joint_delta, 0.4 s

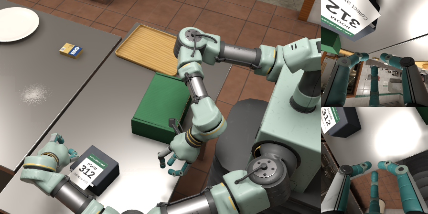R joints 100 -12 -93 118 -143 104 72, 328 177 998, 37 23 -90, -80 -41 -44, 18, tips 0 -17 146, 15 9 146, -15 9 146. L joints 66 42 -38 64 -116 101 49, 650 280 1021, 29 -67 -68, 47 72 -51, 32, tips 0 24 146, 21 -12 147, -21 -12 146. Torso joints 369. Base. Camera 123 755 2019, 25 -59 -77, -91 -42 3

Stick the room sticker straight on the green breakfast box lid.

R500501500501500500500500t500500500i501500499m500499500 L393583550375657623445501t500500501i500500500m500500501 B500500500
